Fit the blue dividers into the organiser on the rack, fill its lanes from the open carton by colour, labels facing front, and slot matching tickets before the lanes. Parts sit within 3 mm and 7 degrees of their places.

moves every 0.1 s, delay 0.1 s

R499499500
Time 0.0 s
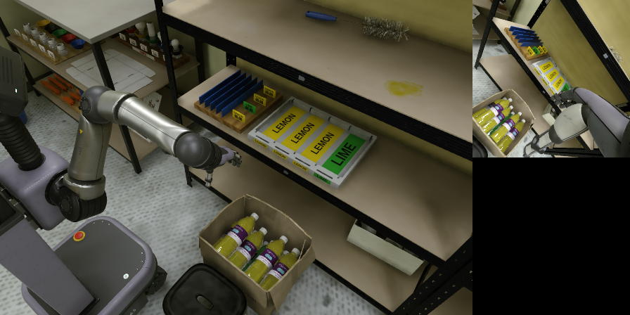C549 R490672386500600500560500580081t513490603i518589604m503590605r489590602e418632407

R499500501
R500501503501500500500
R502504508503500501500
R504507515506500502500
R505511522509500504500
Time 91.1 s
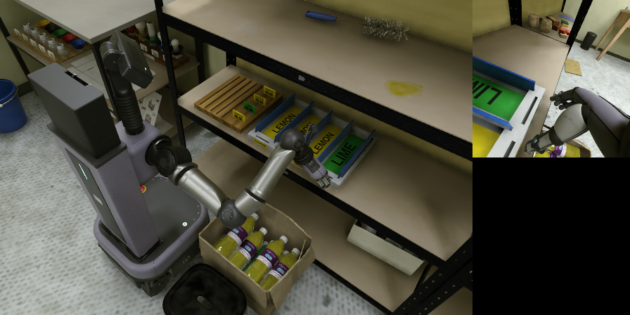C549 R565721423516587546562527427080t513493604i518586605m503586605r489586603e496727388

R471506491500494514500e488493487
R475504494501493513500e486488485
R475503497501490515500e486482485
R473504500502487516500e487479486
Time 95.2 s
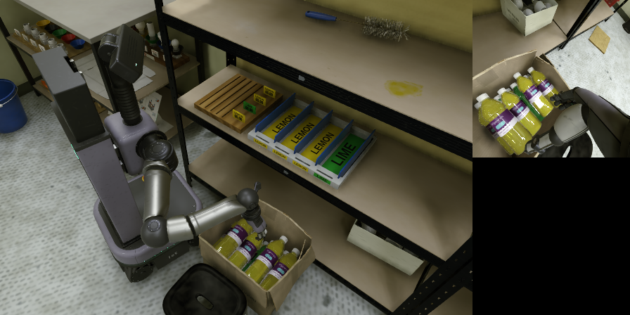C549 R515770406468587538571548448080t513493604i518585605m503586605r489586603e442721371

R500500501
R500505501e500506500
R500514501e500514500
R500523500e500521500
R500529500e500525500
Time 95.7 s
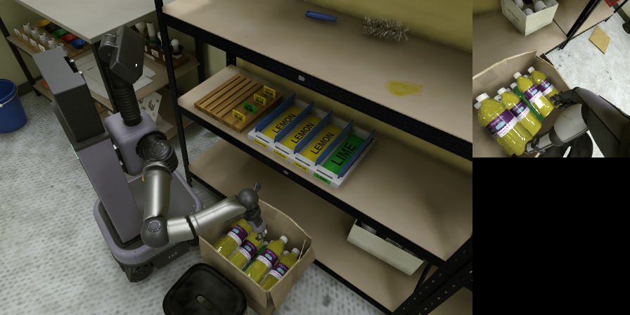C549 R514771406468587538571548448080t513493604i518585605m503586605r489586603e442722371

R500528500e500527500
R500523501e500527500
hold
hold
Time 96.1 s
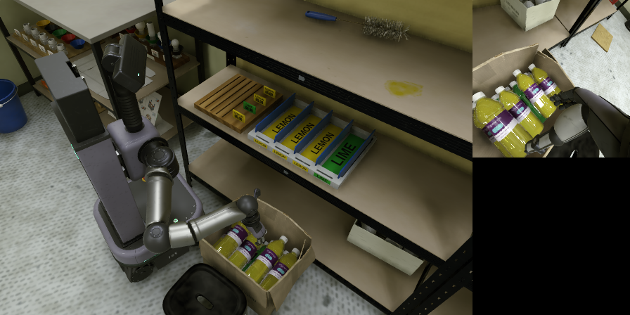C549 R514780405468587538570548448080t513493604i518585605m503586605r489586603e442731371

hold
R500500500
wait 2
R499501501i500501500m500499500
R496509506497501498500t500504501i499500500r500498500
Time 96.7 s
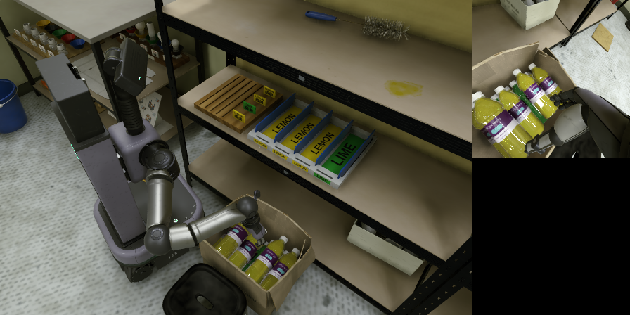C549 R515782406468587538571548448080t513493604i518586605m503585605r489586603e442733371

R492519512494502497500t500509502i499497501m500498501
R487534521489503494500t500502501i499500500m500499500
R482546528486504492500t500505501i500499500m500498500
R478553532485504490500t500504501i500499501
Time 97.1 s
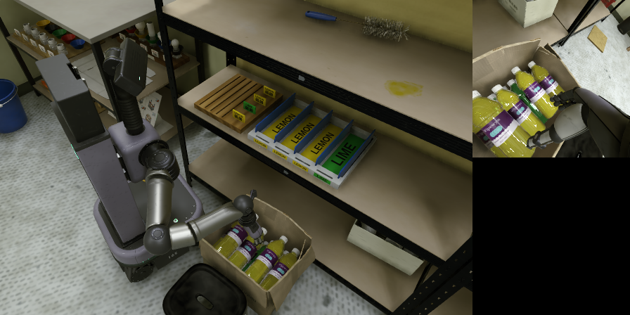C549 R511791410474592530571539442074t513498606i517585606m503584605r489584603e442732371

R476555533486503489500t500505500
R474555530488501489500m500499500
R473553527491500489500i500499500
R476546522493499490500t500492498m500501500
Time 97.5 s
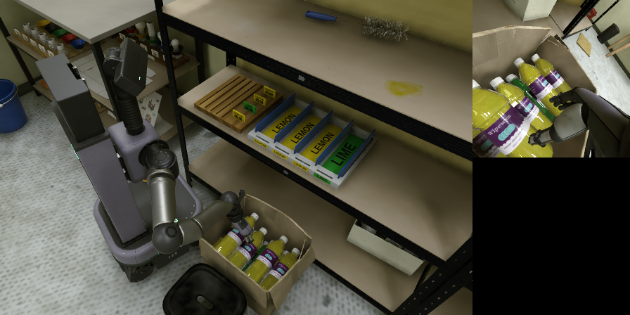C549 R504809420485598516573522436066t513503606i517581607m503582605r489584603e450732372

R481535516496498492500t500492499i500500499
R488522509497499495500i501504498
Ri500500499
Ri500505498
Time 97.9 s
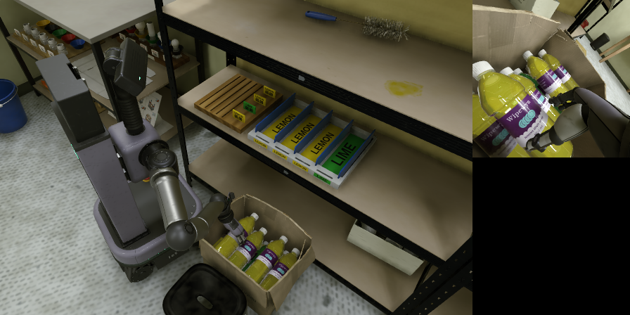C549 R499819424492599512575514436073t513495605i517579607m503583605r489584603e458733374

Ri500500499
Ri501506498
hold
R500505501
R499516503i500505498
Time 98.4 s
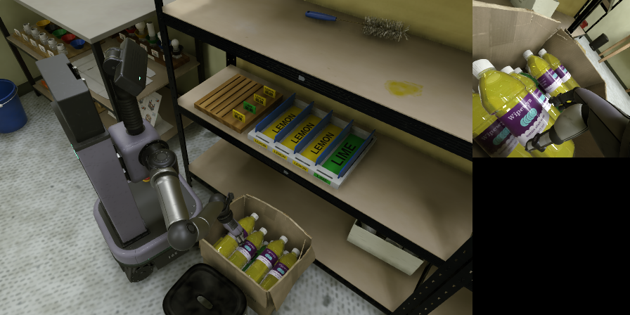C549 R499819424492599512575514436074t513495605i518579607m503583605r489584603e459733374

R499524504i500500499
R498527504i500504498
R498525504i500500499
R498523503i500506498
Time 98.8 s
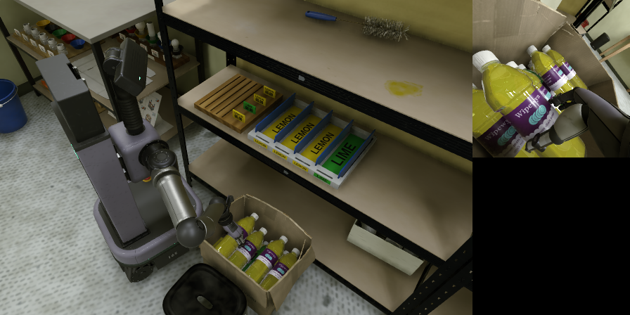C549 R499827425492599512575514436073t513495605i518578607m503583605r489584603e467734378

R498518503t500508500i500506498m500492500r500493500
R498512502t500504501i500506499m500499500r500496500
Rt500506501i500501500m500499500
R499503501t500505501i500497501
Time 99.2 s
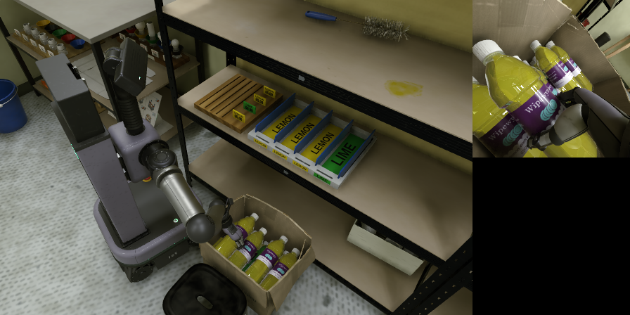C549 R498832425493599512575513436072t513499605i518585606m503581605r489581602e473734381

Rt500507500i500494501m500497500
Rt500508500i500493501r500499500
Rt500508500i500493501m500497500r500498500
Rt500510500i500494501m500495500r500497500
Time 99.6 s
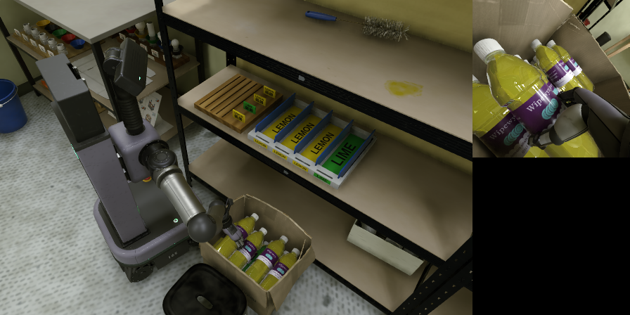C549 R498832425492599512575514436066t513502605i517581606m503580605r489581602e473734382

R500494500501500500500t500511500i500494501m500494500
R501485501t500512500i500493501r500496500
R502471500503500499500t500513500i500491501m500493500
R504455497505499499500t500515500r500496500
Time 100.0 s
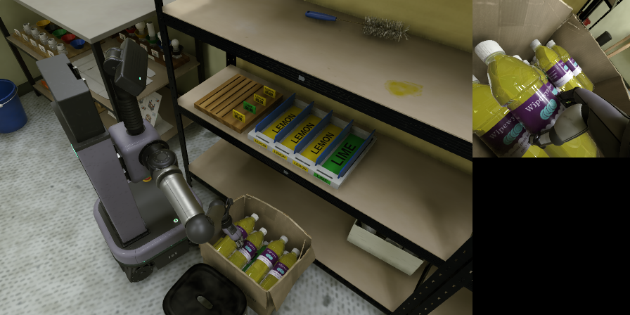C549 R498831425492599513575514436064t513503605i518580606m503580605r489580602e472734381

R509445491507499499500t500516499i500491500m500493499r500495500
R517442483508498499500t501513498i500492499m500494499
R526444477508498500500t501513497i500490498m500492499r500497500
R532447473507499500500t499488500i500502499m500500501
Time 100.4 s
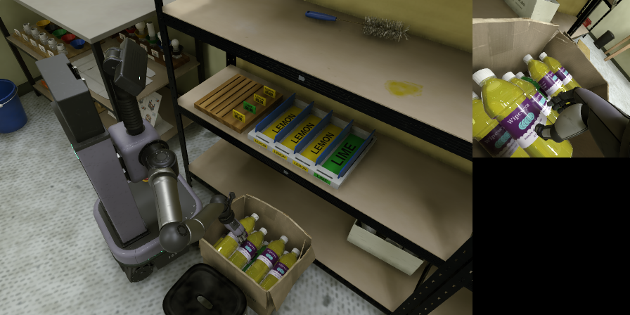C549 R503812422492597521576519438035t514522604i518567606m503570604r489574602e448731371

R525462479505499500500m500502501r500498500
R515478488
Rt500493500
hold
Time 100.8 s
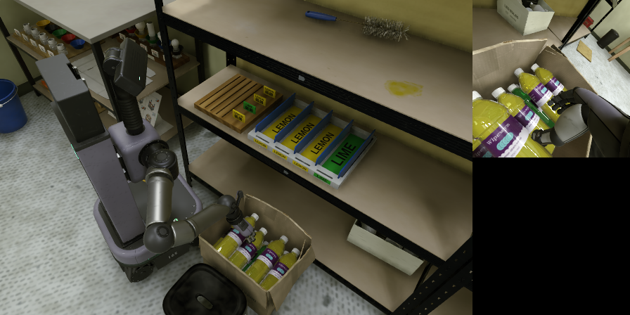C549 R509802417492596526577522440052t512507604i518572606m503572605r489573602e442730370

hold
hold
R495508507498500500500t500494500i500506500m500506500r500506500
R490519514497500500500t500488500i500512500m500512500r500511500
R481534522493501499500
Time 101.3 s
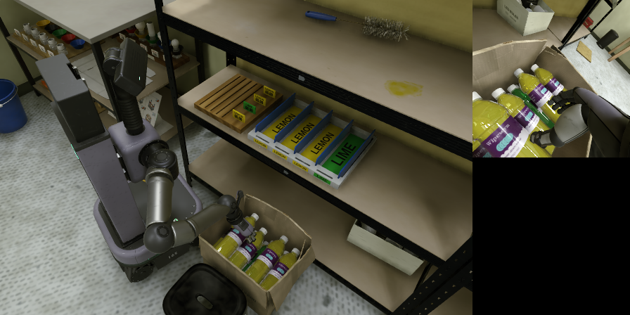C549 R509803417492597525577522440058t513504605i518575606m503575606r489576602e442730370

R475544525490502497500r500506500
R473542520489503494500
R477533512490503493500
R484519505494502494500
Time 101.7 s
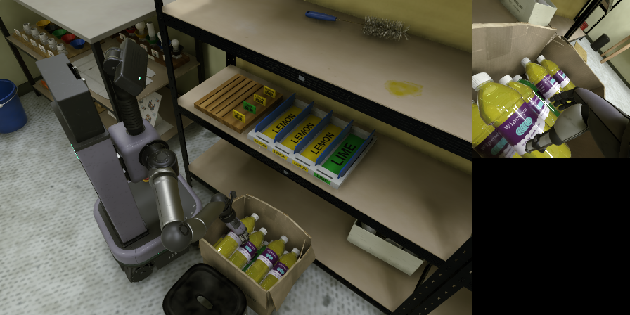C549 R501817424497599514576511436077t513495604i518584606m503584605r489584602e458732374

hold
hold
hold
hold
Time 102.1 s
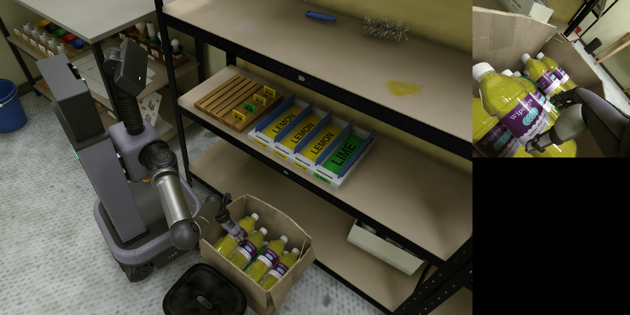C549 R499820424500599511576507435077t512494604i518584606m503584605r489584602e461733375

hold
R499511502498500498500r500501500
R499522503497500497500
R499529503497500496500
R499528502497500497500
R499524502
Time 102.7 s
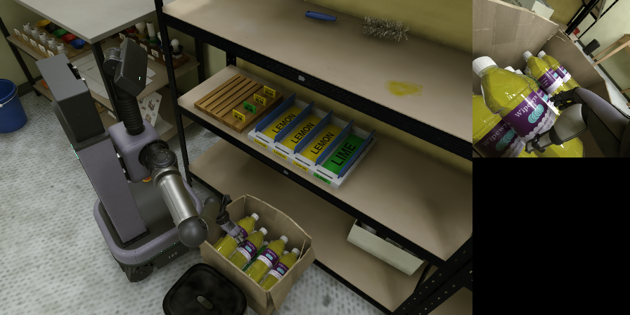C549 R498826425503600509576503435077t512494604i518584606m503584605r489585602e472734380

R500520502t500504500i500497500m500496500r500497500
R500514501t500511500i500490500m500490500r500489500
R500508501t500508501i500497501m500498500r500494500
Rt500499500i500502500m501500500r500499500
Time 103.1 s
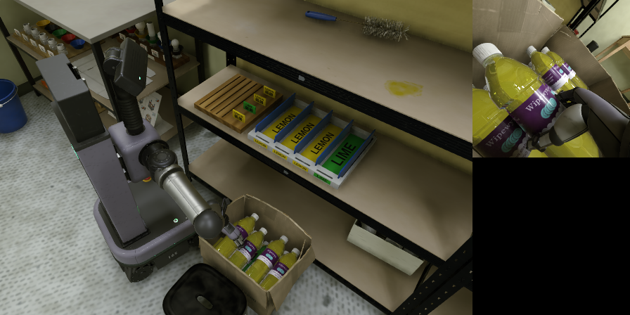C549 R499832425505600508576501435067t513500605i518579606m503579605r489579602e479735386

R499502500t500511501i500496501m500497500r500499500
Rt501524500i500485501m500492500r500497500
Rt502534497i499480500m500490499r500496500
Rm500490499r500495500
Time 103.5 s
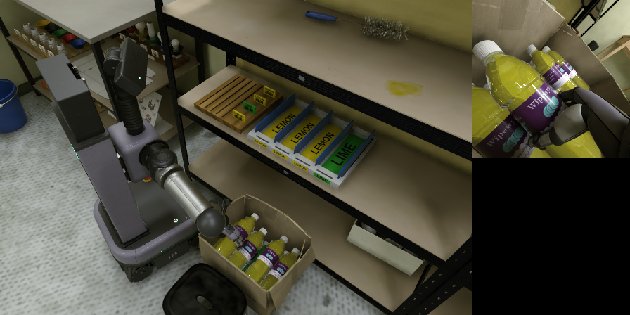C549 R498833425504600508576502435064t513502605i518578606m503578605r489579602e480735386

Rt501531496r500495500
Rm500491499r500494500
hold
R500499500500501499500r501494500
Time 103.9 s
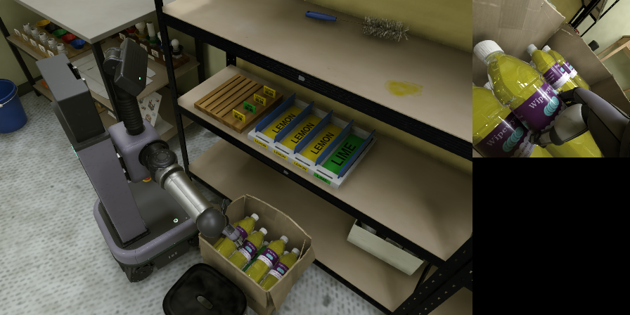C549 R498833425504600508576502435060t513505605i517577606m503577605r489578602e480735387

hold
hold
hold
hold
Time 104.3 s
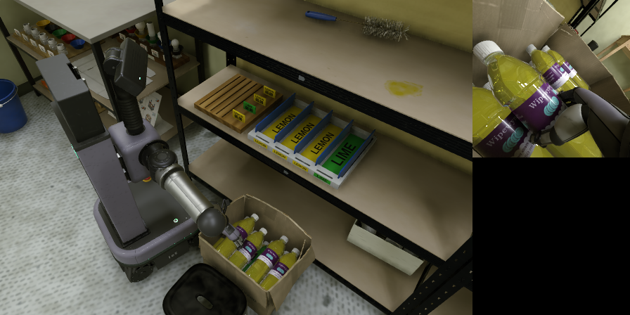C549 R498833425505600508575501434059t512505605i517576606m503577605r490578602e481735387

R501491500
R502482499
R506470496502501500500
R511460492504502500500
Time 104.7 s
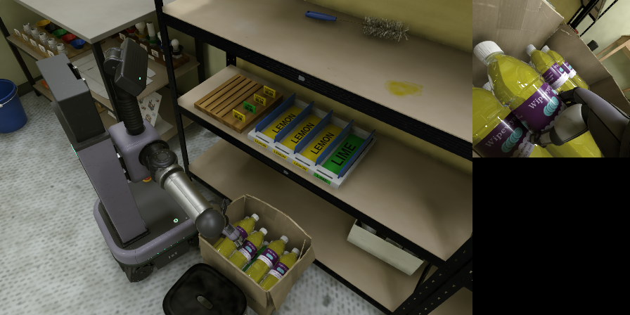C549 R499831425505600508575501434059t513505605i517576606m503577605r490577602e475734383

R518447485506502501500
R524438479508501502500
R529433474509499503500
R532433471509497504500
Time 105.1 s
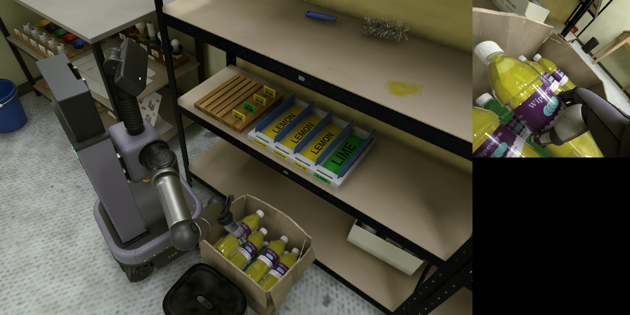C549 R504816421503599515574508433059t513505605i517576606m503577605r490577602e451732372

R534433471509495505500
R534436474508494505500
R525452482506495503500
hold
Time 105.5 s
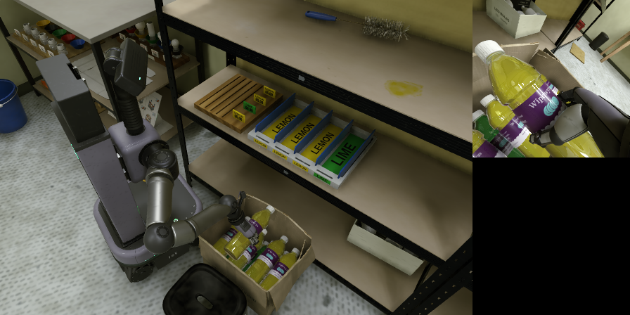C549 R515796412496597524576519437059t513505605i517576606m503577605r490577602e440729370

Ri500484500m501491500r500494501
hold
hold
Rr500495500
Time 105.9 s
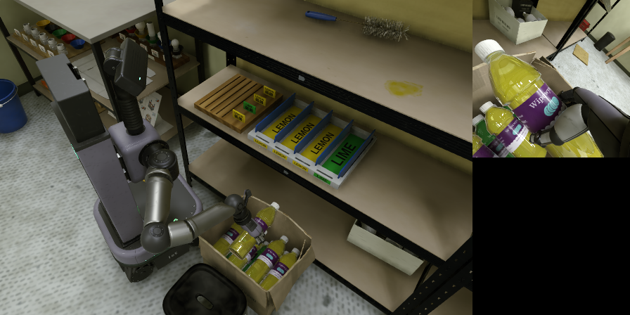C549 R517792410495596526577521439059t513505605i517576606m503577605r489577602e440729370

R502491500501500498500
R505481499504500495500
R509466498508500491500
R514452497512500487500
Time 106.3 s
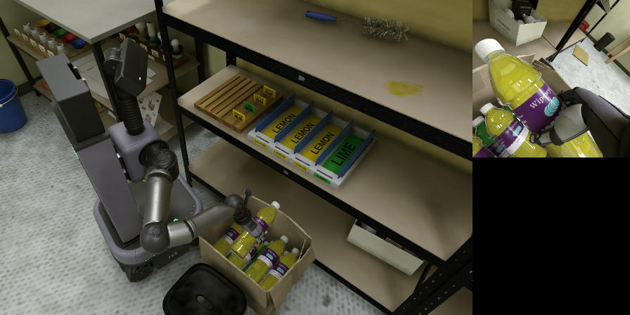C549 R518790410498596528577520440059t513505605i517576606m504577606r489577603e437729370

R518442496515500483500
R520437495517500481500
R520434496518500480500
R519434497518500480500
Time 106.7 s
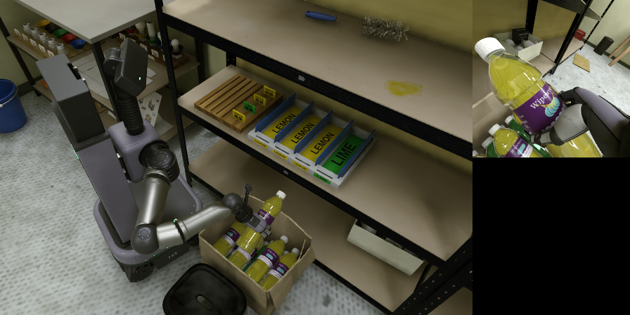C549 R524773410514589544581516443059t512505605i517576606m504577606r489577603e429733371

R518434500517499480500
R517435504517499480500
R515436510517499480500
R512437515517499480500
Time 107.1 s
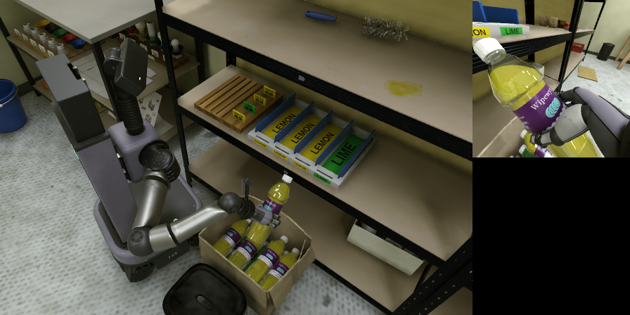C549 R530754410530576558583509446059t511505605i517576606m504577606r489578602e428737371

R510438521517498480500
R507439527517498480500e512510501
R505441533517497480500e515508501
R503442538517497480500t505528497m500491499
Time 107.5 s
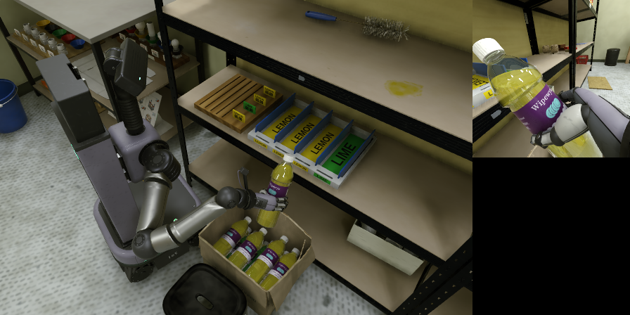C549 R535732418544552573586500448059t510505605i517576606m503577606r489578602e432742372

R501443542517496480500
R499445547517496480500
R497446551516495480500
R496448554515495480500
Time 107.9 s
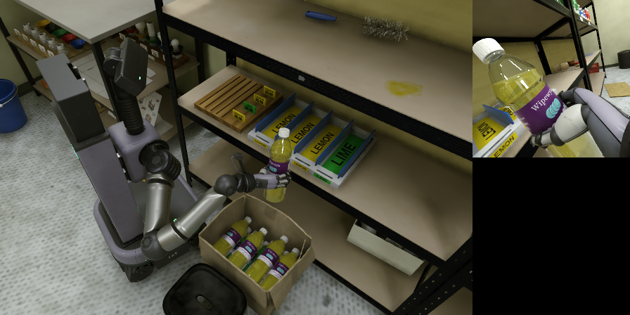C549 R536714431550527582586490450059t510504605i517576606m503577605r489578602e440744372

R496449556515495481500t506529497i501485500
R497452558515496483500
R501456561514496486500
R505461564512497489500
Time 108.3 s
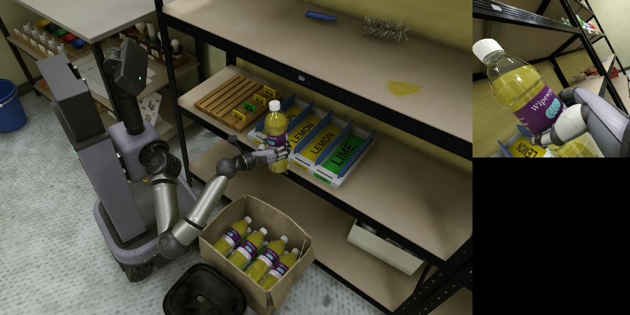C549 R535700447549506587586482452060t511504605i517576606m503576605r489577602e452744374

R510468567510497493500
R515475569508498497500
R519483571505499502500
R523490571503500506500
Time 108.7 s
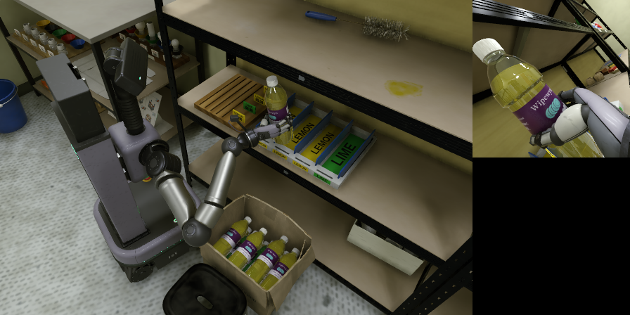C549 R539688471546490588586480453060t511504605i517575606m503576605r489577602e476730383

R526496570501500510500t506530497i500486500
R528501569500500512500
R530503568500500513500
R530504566499500512500
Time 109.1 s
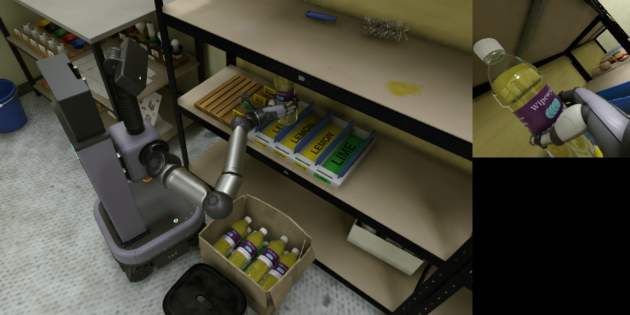C549 R548688493546494588588490453060t511504605i517576606m503576605r489577602e491714399

R530507560499500510500e525476555
R529512551
R525519537
R518525524
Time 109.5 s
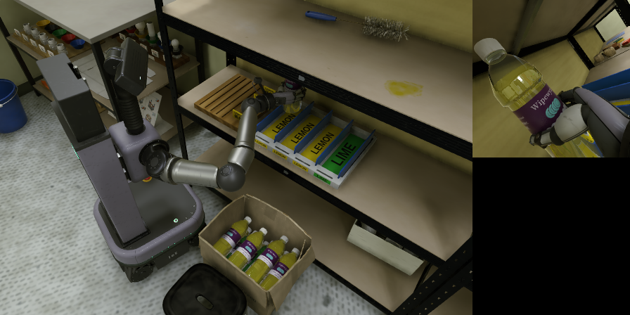C549 R558692512546499589589498454060t512504605i517576606m503576605r489577602e498707416

R511527512
R506523506
R503515502
R500507501
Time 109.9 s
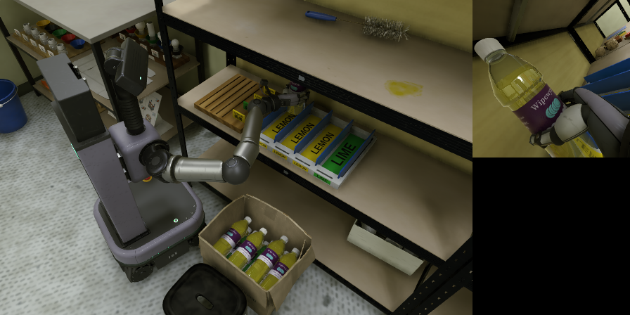C549 R562701517547499589588499453060t512504605i517576606m503576605r489577602e500710419

R499501500
hold
hold
hold
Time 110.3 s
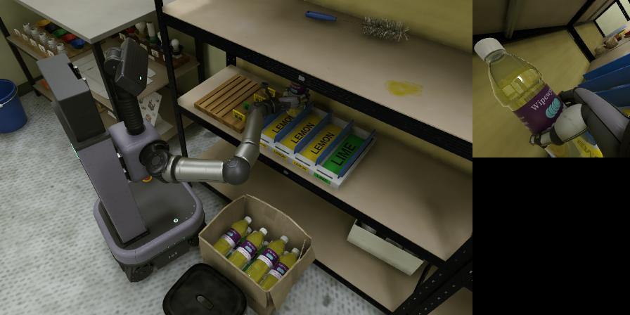C549 R562702517547499588588499453060t512504605i517576606m503576605r489577602e500710419

hold
hold
R498496499
R497495499
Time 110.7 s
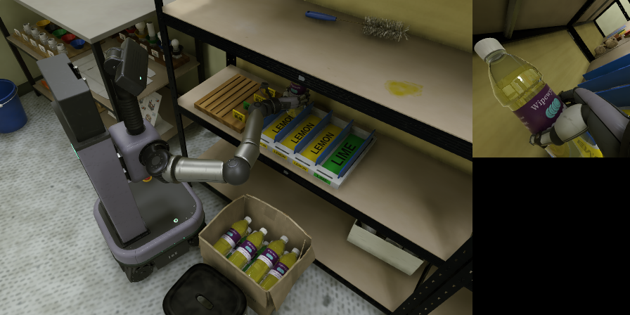C549 R562702517547499588588499453060t512504605i517576606m503576605r489577602e500710419

Rt507529496
hold
hold
hold
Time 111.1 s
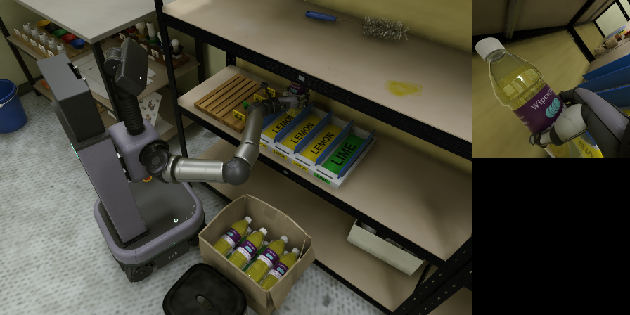C549 R562702517547499588588499453059t513504605i517576606m503576605r489577602e500710419

R501500503499499501500
R503503505498499502500t504529497
R503506505
R501507503t503522498i500489500m500494500r500496500
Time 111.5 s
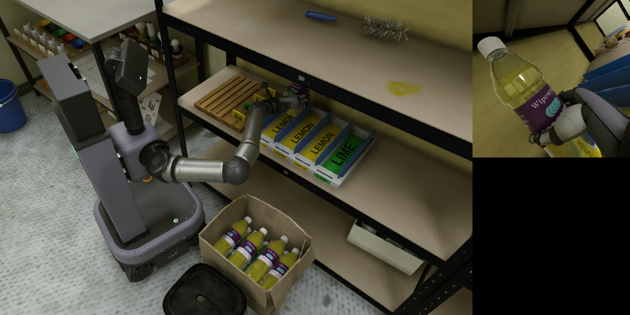C549 R563703518546501589589500454059t513504605i517576606m503576605r489577602e500710419

R500504501t502507500i500496500m500498500r500499500
R499501500499500500500t501499500i500501500m500501500r500501500
R499498500t501498500i500502500m500502500r500502500
R499498500t502498501i500504501m500503500r500503500
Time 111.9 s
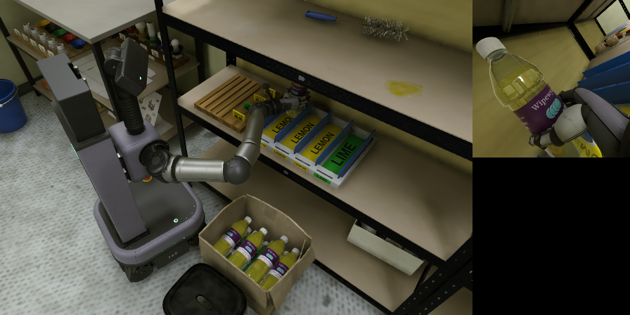C549 R563705518546502589589500454064t512501605i516577606m502578605r488578602e500710420

Rt502498501m500504500r500504500
Rt501491499i501508499m501511500r501511500
Rt501489497i501508498
Rt501490497i502508498
